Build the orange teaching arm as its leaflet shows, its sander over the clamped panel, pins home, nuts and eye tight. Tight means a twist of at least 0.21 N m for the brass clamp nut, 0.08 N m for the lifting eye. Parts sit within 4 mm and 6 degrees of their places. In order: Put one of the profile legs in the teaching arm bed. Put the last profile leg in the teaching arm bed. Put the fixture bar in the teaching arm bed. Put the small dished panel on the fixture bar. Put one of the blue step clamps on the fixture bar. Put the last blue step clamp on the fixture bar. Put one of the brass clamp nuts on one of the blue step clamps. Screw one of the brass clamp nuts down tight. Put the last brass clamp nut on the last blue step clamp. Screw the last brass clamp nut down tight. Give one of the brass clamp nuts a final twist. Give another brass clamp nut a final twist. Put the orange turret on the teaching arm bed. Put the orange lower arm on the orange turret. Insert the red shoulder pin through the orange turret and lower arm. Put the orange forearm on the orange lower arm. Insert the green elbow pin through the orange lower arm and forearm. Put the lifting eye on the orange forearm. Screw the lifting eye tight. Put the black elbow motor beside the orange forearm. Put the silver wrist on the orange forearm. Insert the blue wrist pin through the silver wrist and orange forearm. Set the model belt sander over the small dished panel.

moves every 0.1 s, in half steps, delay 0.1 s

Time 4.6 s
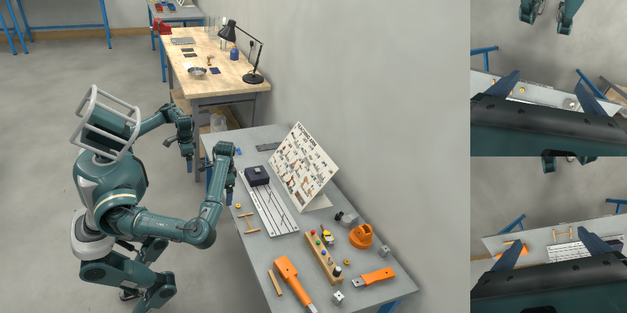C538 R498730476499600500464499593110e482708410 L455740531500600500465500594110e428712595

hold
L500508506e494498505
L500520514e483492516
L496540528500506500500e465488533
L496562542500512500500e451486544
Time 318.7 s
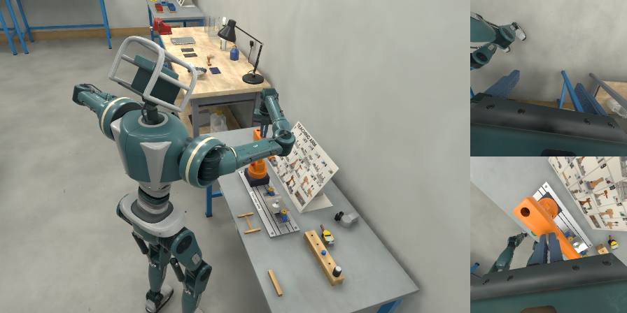C538 R543725572498600499597501476006e553681498 L404764594500600500485500599110e335683580

R500500500500476500500
hold
hold
R500500500500494500500
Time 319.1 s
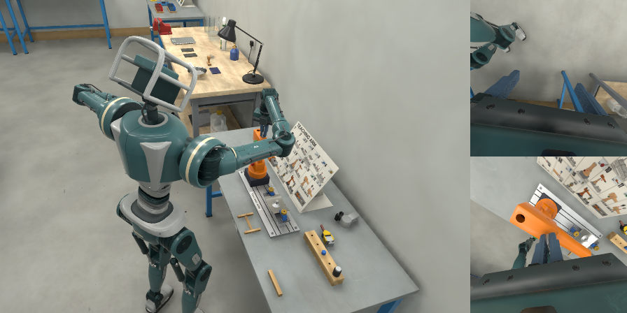C538 R543725572498600499595501468006e552682499 L404764594500600500485500599110e335683580

hold
R500500500500504500500
R500500500500510500500
R500500500500514500500
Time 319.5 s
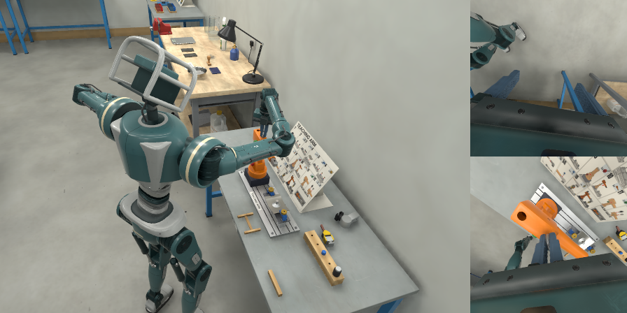C538 R543725572499600499595501468006e552682499 L404764594500600500485500599110e335683580

hold
hold
hold
R500500500500500500534
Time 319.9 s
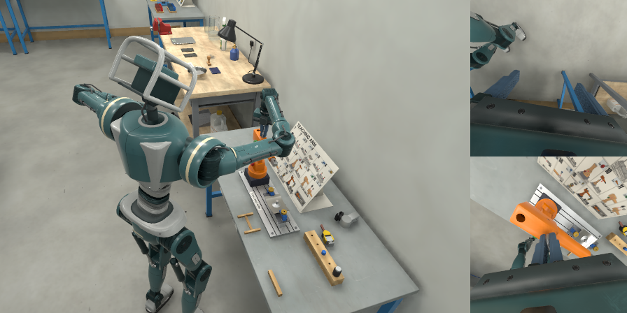C538 R543725572499600499592501462006e552682499 L404764594500600500485500599110e335683580

hold
hold
hold
hold
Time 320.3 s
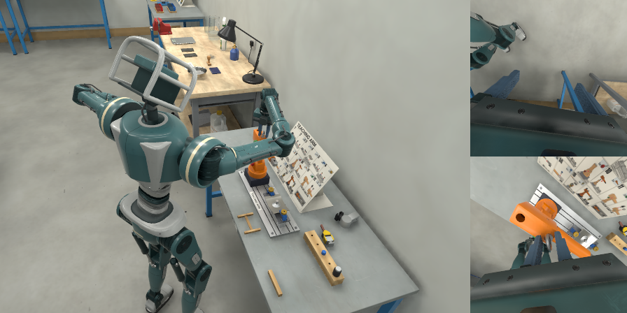C538 R543725572499600499592501462030e552682499 L404764594500600500485500599110e335683580

hold
R500500500500490500500
R500500500500454500500e502492496
R500500500500418500500
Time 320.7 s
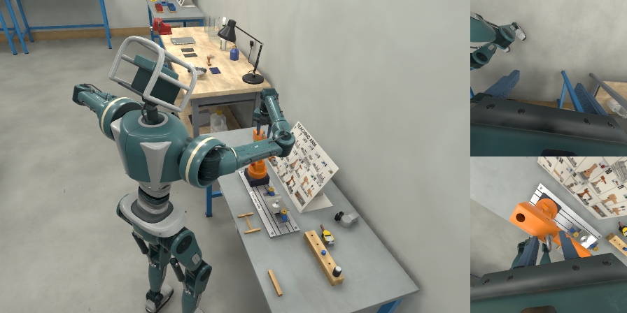C538 R543725572499600499593501464040e552682499 L404764594500600500485500599110e335683580

R500500500501430501500e501490499
R500500500501468501500
hold
hold
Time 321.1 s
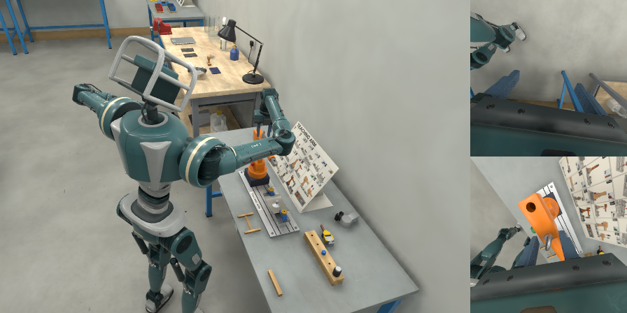C538 R543725572498600499600502506040e553680498 L404764594500600500485500599110e335683580

hold
hold
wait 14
R500500500499542499460
R500500500499584499500
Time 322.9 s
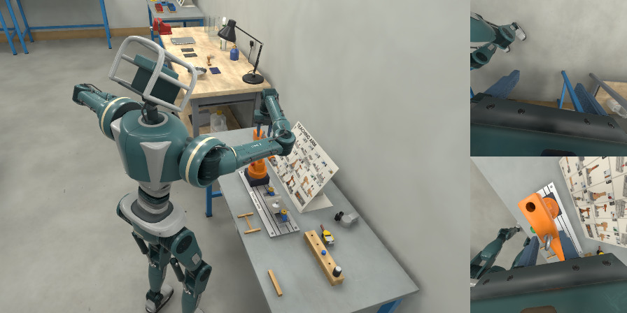C538 R543725572498600499600502503040e553680498 L404764594500600500485500599110e335683580

R500500500499604501500
R499500499499604501500e501496499
R500500500499604499500
R500500500499604499500
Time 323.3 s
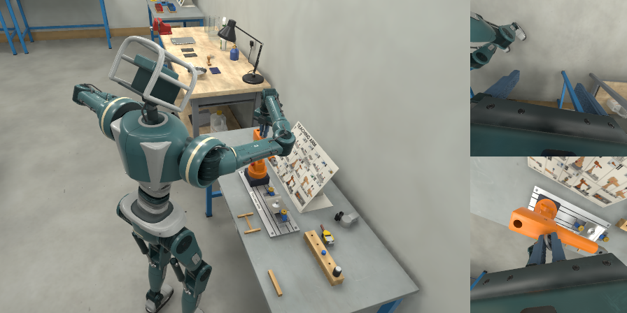C538 R543725572498600499576501435008e553680498 L404764594500600500485500599110e335683580

R499500501500604500500
R500500500500606500500
R499500501499606501500e500498500
R499500501499604501500
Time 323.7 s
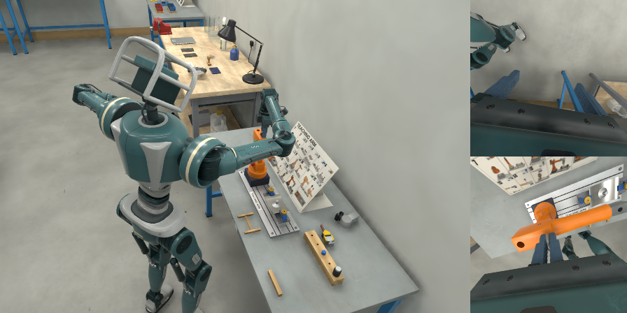C538 R543725572499600499511499401006e553681498 L404764594500600500485500599110e335683580

R499500501499604499500
R499500501500600500500
R499500501499576501500
R499500501499550501500
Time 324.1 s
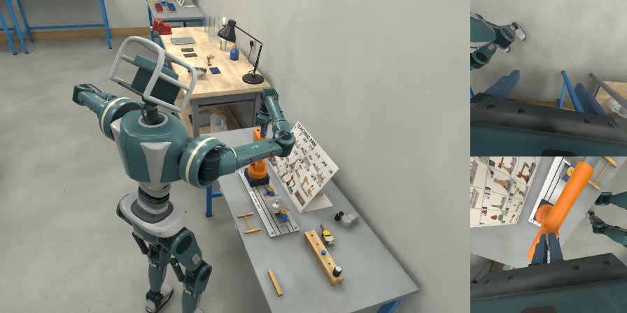C538 R543725571499600499443498418006e553681498 L404764594500600500485500599110e335683580

R499500501500536500500
R499500501500534500500
R500500503500534500500e500494500
R500500503499534501500
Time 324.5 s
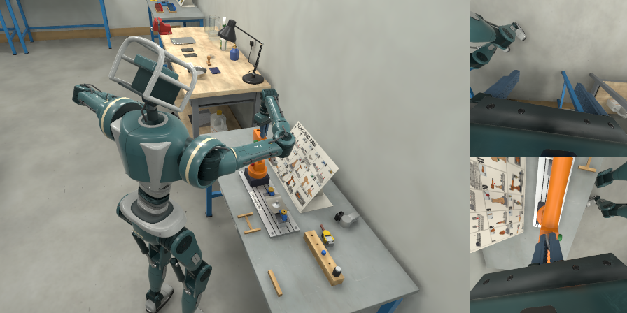C538 R543725571499600499422498437006e553682498 L404764594500600500485500599110e335683580

R500500503500532500500
R500500503500532500500
R500500503500534500500
R500500503500534500500
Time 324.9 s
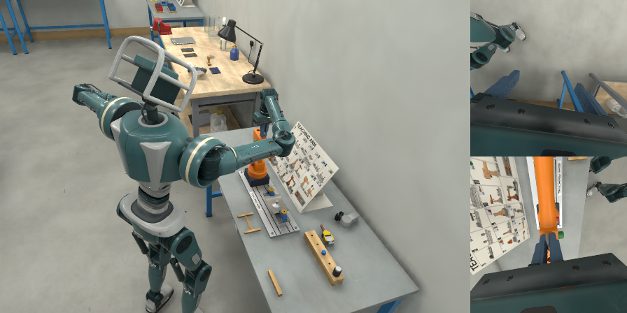C538 R543725572499600499410498457006e553681498 L404764594500600500485500599110e335683580

R500500503500532500500
R501500501500532500500
R501500501500534500500
R499500501500534500500
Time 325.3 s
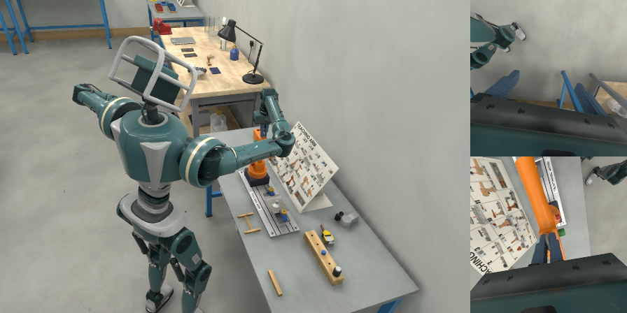C538 R543725572499600499402499480006e552682499 L404764594500600500485500599110e335683580

R499500501500534500500
R499500501500532500500
R500500503499532501500e499498501
R500500503499530501500
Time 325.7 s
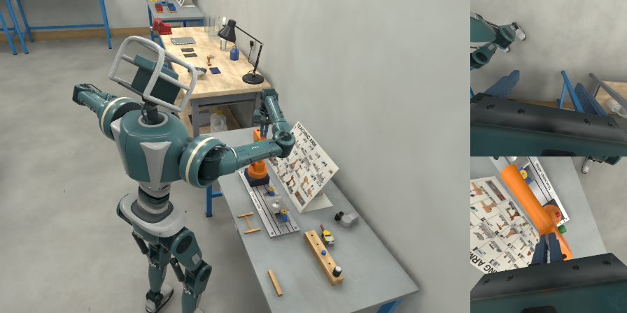C538 R543725572499600499400499508006e552682499 L404764594500600500485500599110e335683580

R500500503500520500500
hold
hold
R500500500500514500500
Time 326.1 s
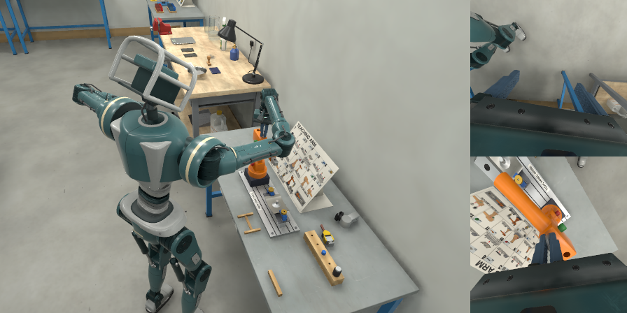C538 R543725572499600499401499517006e552682499 L404764594500600500485500599110e335683580

R500500500500526500500
R501500501500532500500
R500500503500532500500
R500500503500534500500
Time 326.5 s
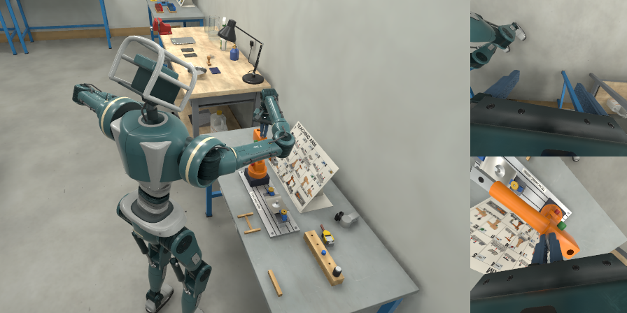C538 R543725572499600499406499535006e552682498 L404764594500600500485500599110e335683580

R501500501500534500500e501492499
R501500501500534500500
R501500501500534500500
R501500501500532500500
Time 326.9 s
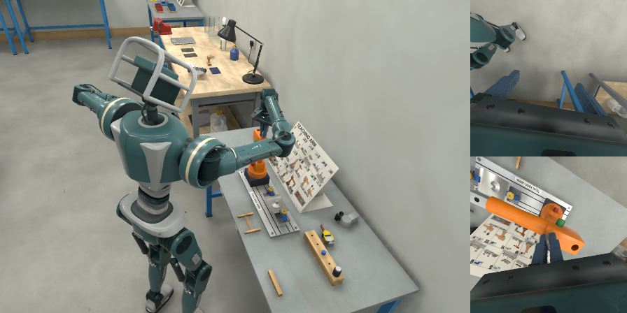C538 R543725572499600499419500559006e553682498 L404764594500600500485500599110e335684580

R501500501500532500500
R501500501500534500500
R501500501500534500500
R501500501500534500500
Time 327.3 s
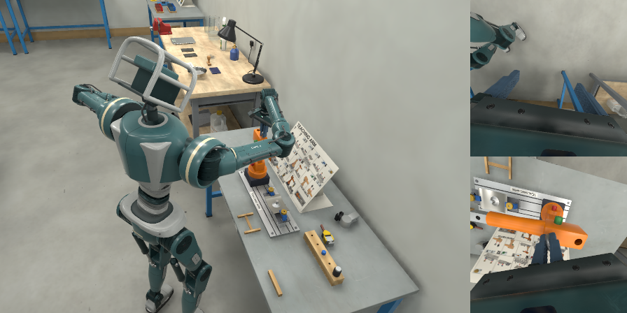C538 R543725572499600499436500577006e552682499 L404764594500600500485500599110e335684580

R501500501500532500500
R501500501500532500500
R501500501501534501500
R501500501501534501500
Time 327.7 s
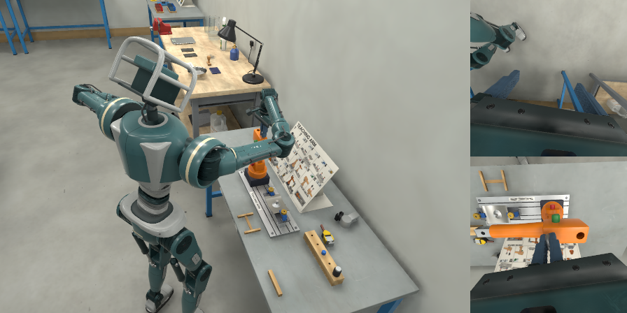C538 R543725572499600499453501588006e552683499 L404764594500600500485500599110e335684580

R503500500500532500500
R501500501500520500500
hold
hold
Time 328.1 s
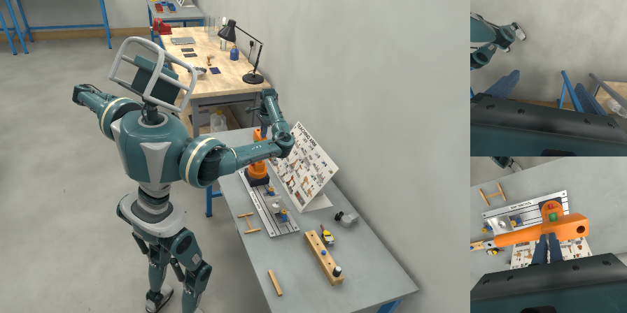C538 R543725572499600499470501595006e552683499 L404764594500600500485500599110e335684580

R503500500501512501500
R503500500500526500500
R503500500499534501500
R501500501499534501500e500494497
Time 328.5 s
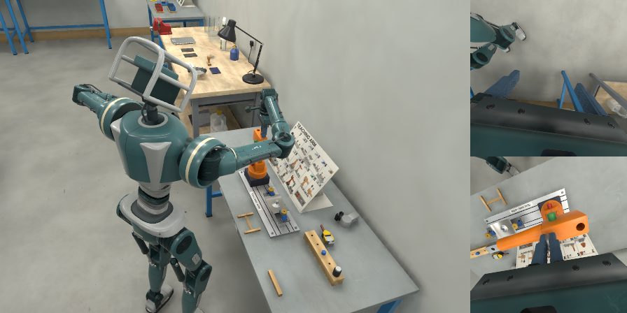C538 R543725572499600499482501598006e552683499 L404764594500600500485500599110e335684580

R500500500500534500500
R500500500501534501500
R503500500501534501500
R501500501500534500500
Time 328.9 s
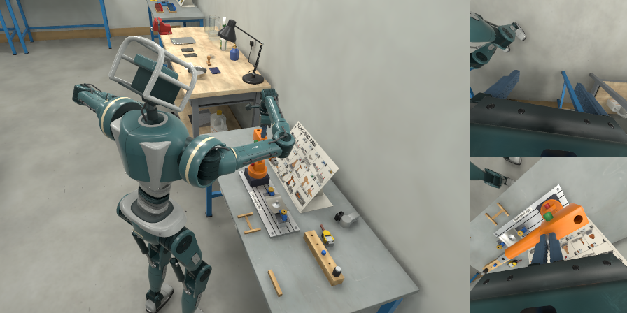C538 R543725572499600499507501600006e552683499 L404764594500600500485500599110e335683580

R501500501499534501500
R501500501500532500500
R500500500500532500500
R500500500500534500500
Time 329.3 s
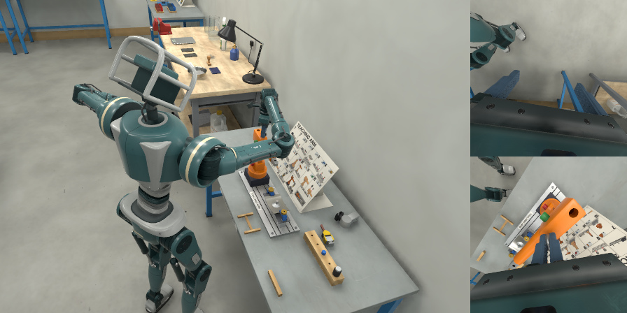C538 R543725572499600499530502595006e552683499 L404764594500600500485500599110e335683580

R500500500500534500500
R500500500500534500500
R500500500500534500500
R500500500500532500500
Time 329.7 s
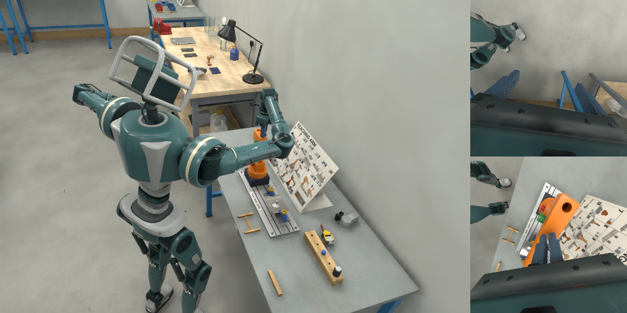C538 R543725572499600499553502585006e552684499 L404764594500600500485500599110e335683580

R500500500500532500500e501494499
R500500500500530500500
R500500500501520501500
hold
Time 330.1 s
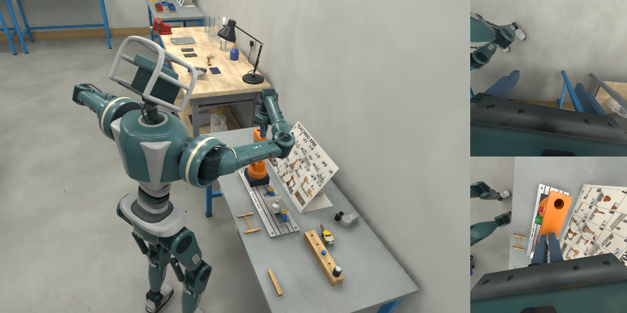C538 R543725572499600499570502571006e552683499 L404764594500600500485500599110e335683580

hold
R500500500500532500500
R500500500500560500534
R500500500500548500500
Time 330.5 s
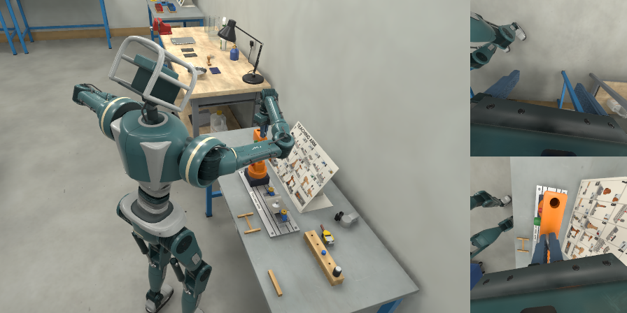C538 R543725572499600499585502553006e552684499 L404764594500600500485500599110e335683580

R500500500500520500500
hold
hold
hold
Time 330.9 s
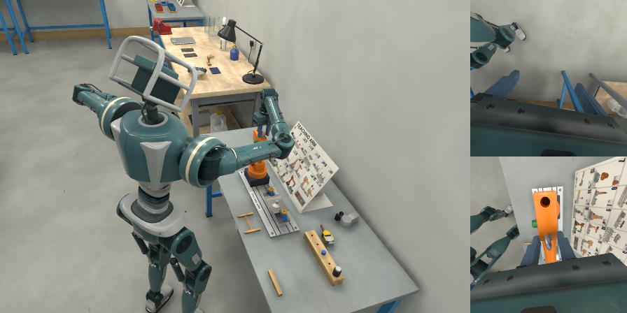C538 R543725572499600499589502545038e552684499 L404764594500600500485500599110e335683580

R500500500500492500500
R500500500500454500500
R500500500501414501500
R500500500501392501500e501494499
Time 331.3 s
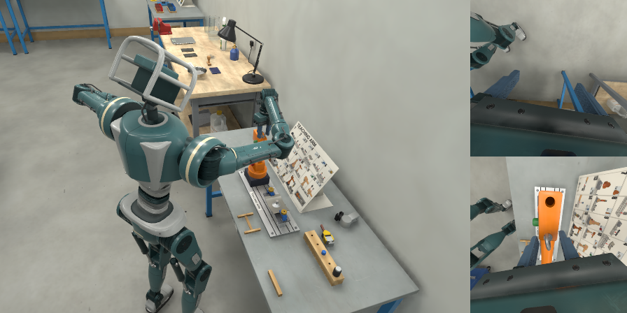C538 R543725572499600499577502564040e552684499 L404764594500600500485500599110e335683580

R500500500501388501500
R500500500501388499500
R500500500501388499500
R500500500503388500500e503490497
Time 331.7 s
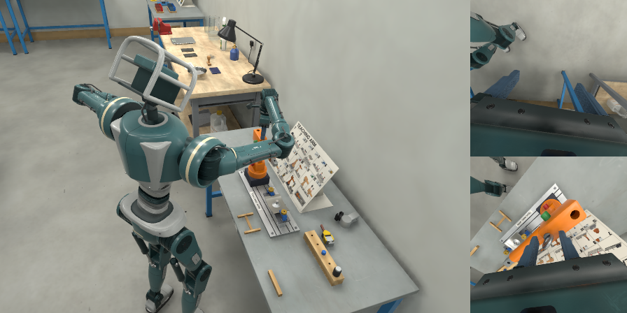C538 R543725572499600499498501600040e552684499 L404764594500600500485500599110e335683580

R500500500501388501500
R501498501500388500500
R500500500500388500500
R500500500501388499500
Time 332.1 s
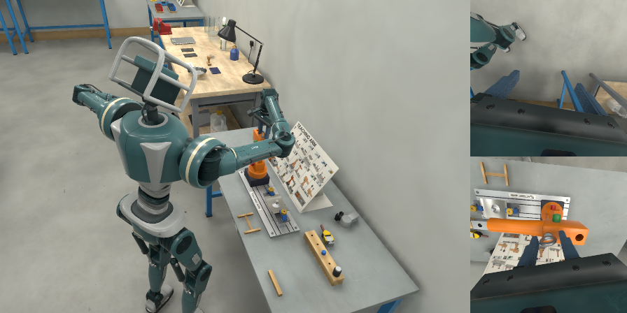C538 R543725572498600499433500574040e552682499 L404764594500600500485500599110e335684580

R500500500503388500500e501496499
R500500500501388501500
R500500500500390500500
R500502500501388499500
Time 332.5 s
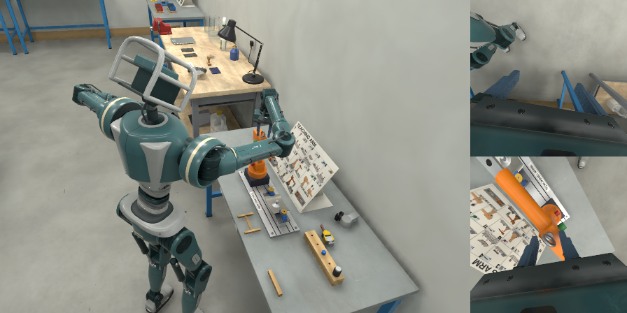C538 R543725572498600499400498493040e552682499 L404764594500600500485500599110e335683580

R500500500501388499500e501490499
R500500500500388500500
R500498500501388501500
R500500500501388501500
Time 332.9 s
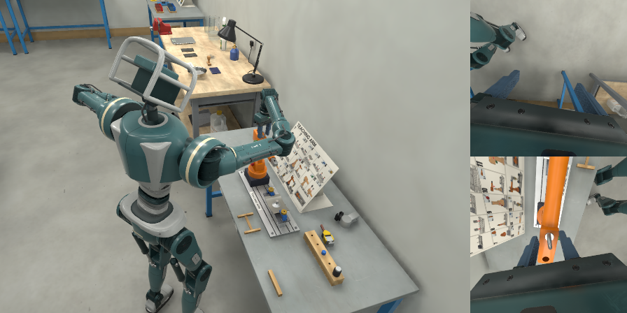C538 R543725572499600498428498430040e552681498 L404764594500600500485500599110e335684580

R501500499503388500500
R500500500501388499500
R500500500501388499500e500492503
R499500501503388500500
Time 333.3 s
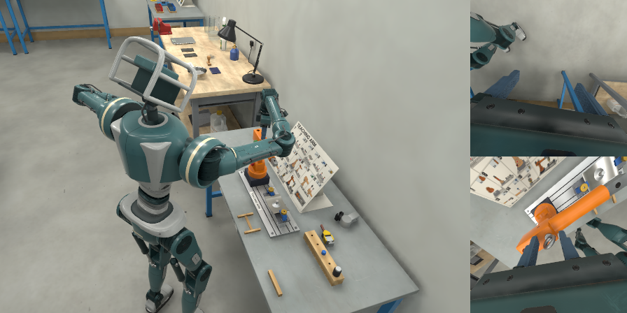C538 R543725572499600498501499400040e553681498 L404764594500600500485500599110e335684580

R500500500501388501500
R501502499500388500500
R500500500501388499500
R500500500503388500500e501494501
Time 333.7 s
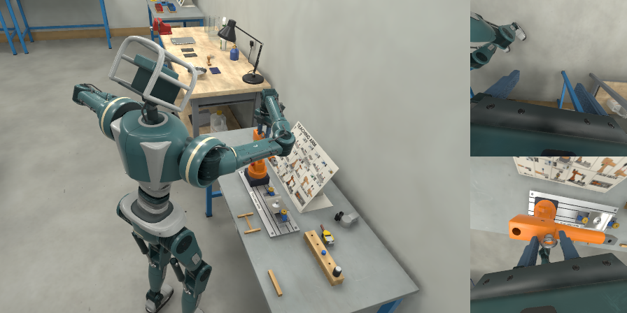C538 R543725572498600498573500432040e553681498 L404764594500600500485500599110e335683580

R500500500501396501500
R500498500500434500500
R500500500500474500500
R500500500
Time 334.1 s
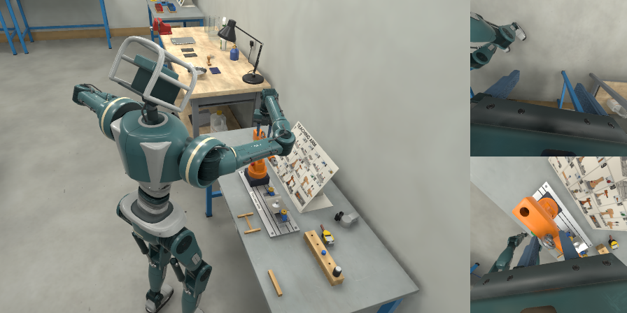C538 R543725572498600498599501485040e553680498 L404764594500600500485500599110e335683580

R500500500500500500460
R500500500
hold
hold
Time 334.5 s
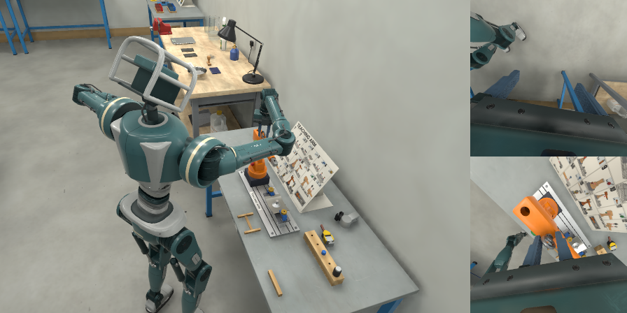C538 R543725572498600498599501486023e553680498 L404764594500600500485500599110e335683580

hold
hold
hold
hold
R500500500500508500500
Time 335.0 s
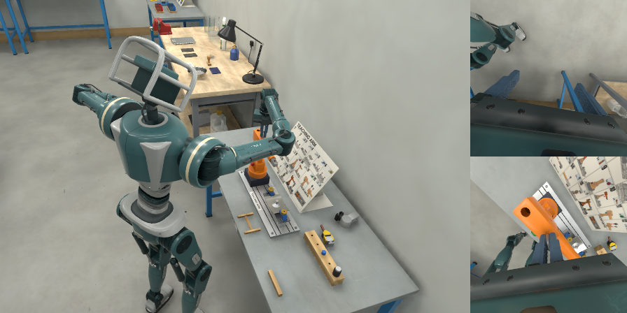C538 R543725572499600499599501485006e553680498 L404764594500600500485500599110e335683580

R500500500500546500500
R500500500500586500500
R500500500500608500500e501496499
R500500500499610501500
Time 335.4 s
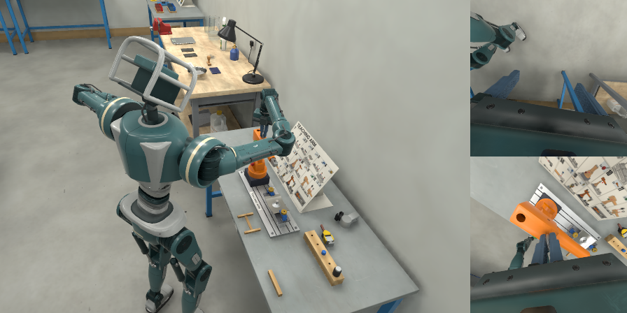C538 R543725572499600499590501455006e553681498 L404764594500600500485500599110e335683580

R500500500499612501500
R499500499497612500500
R497500500499612499500
R499500501500612500500e501496499
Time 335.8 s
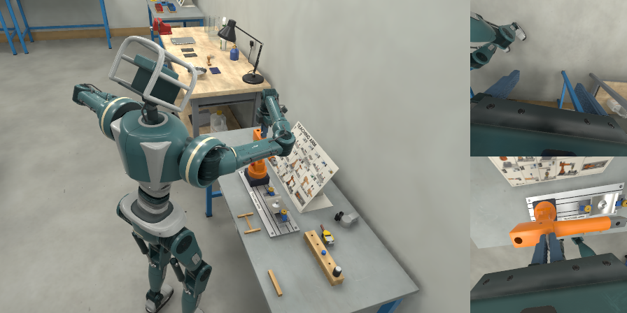C538 R543725572498600499530499405006e553681498 L404764594500600500485500599110e335683580

R499500501499612501500
R499500501499612501500
R499502501499612501500
R499502501499608501500
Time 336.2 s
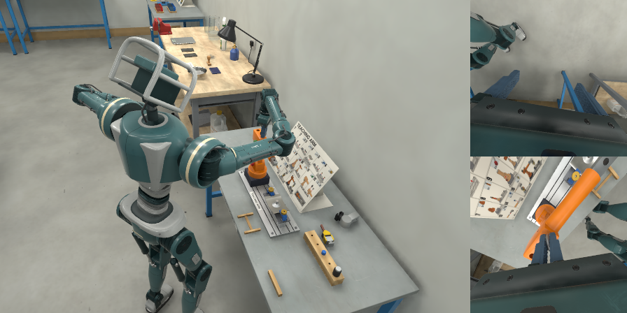C538 R543725571499600499452498412006e553681498 L404764594500600500485500599110e335684580

R500502503499582501500
R500502503500554500500
R500502503500540500500
R500502503500538500500e500492503
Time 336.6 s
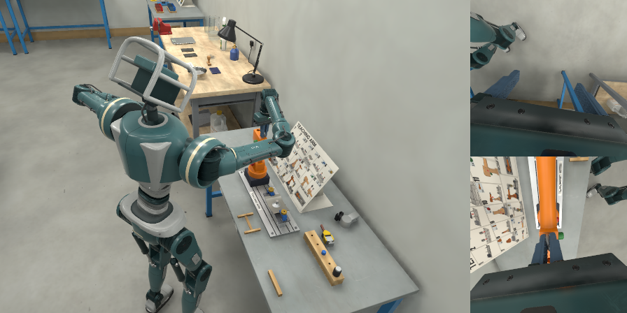C538 R543725571498600499411498455006e553682498 L404764594500600500485500599110e335684580

R500502503500536500500
R500502503500542500500
R500502503499566501500
R500502503499594501500
